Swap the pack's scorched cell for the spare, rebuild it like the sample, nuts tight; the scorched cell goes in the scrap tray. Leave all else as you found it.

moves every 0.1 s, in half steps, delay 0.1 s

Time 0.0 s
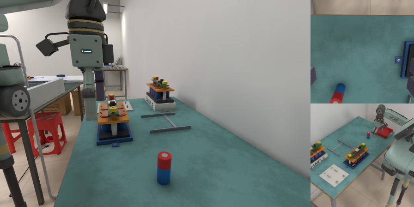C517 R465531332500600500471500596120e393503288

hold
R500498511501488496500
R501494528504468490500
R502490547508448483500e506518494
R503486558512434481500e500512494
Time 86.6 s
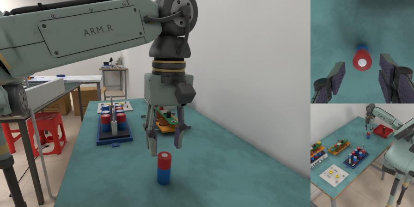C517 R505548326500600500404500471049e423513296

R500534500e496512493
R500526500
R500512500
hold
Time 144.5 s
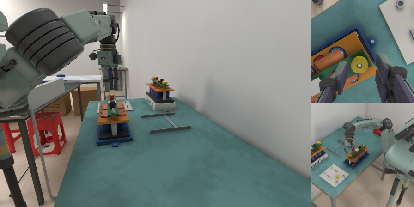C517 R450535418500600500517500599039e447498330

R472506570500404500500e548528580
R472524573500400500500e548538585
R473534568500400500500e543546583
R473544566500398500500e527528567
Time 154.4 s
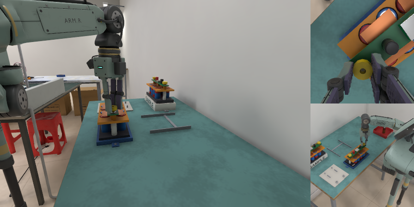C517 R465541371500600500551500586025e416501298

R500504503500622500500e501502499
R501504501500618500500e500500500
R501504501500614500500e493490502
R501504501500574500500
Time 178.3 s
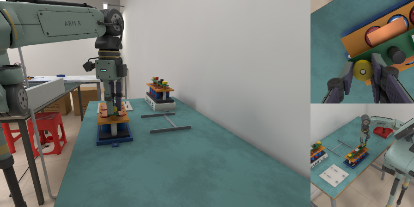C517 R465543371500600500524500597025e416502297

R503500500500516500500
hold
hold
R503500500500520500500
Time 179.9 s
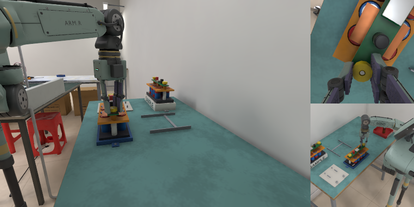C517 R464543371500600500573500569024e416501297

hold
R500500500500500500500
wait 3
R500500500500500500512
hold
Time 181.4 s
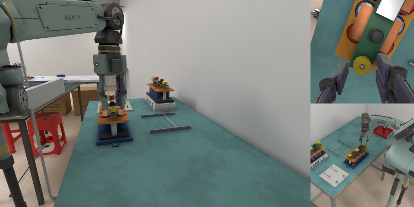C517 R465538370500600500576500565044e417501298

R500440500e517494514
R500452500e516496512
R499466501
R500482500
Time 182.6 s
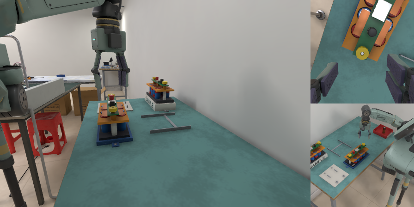C517 R465523371500600500576500565069e420498301

hold
hold
hold
hold
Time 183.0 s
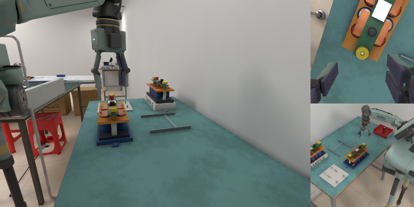C517 R465523371500600500576500565069e420498301

done
